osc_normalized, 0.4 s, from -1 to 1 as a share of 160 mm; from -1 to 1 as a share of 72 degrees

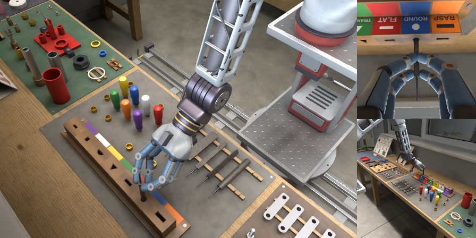R 898 -12 127, 76 0 -65, 0 100 0, 0, tips 18 -5 146, 18 8 146, -18 12 147, -18 -12 147. Camera 1086 286 786, -44 -45 -78, -72 69 0

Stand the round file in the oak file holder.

[-0.001, -0.001, -0.033, 0.000, 0.000, 0.000, 0.65, 0.000, -0.087, 0.006, 0.000, 0.082, 0.009, 0.000, 0.079, 0.010, 0.000, -0.079, 0.010]
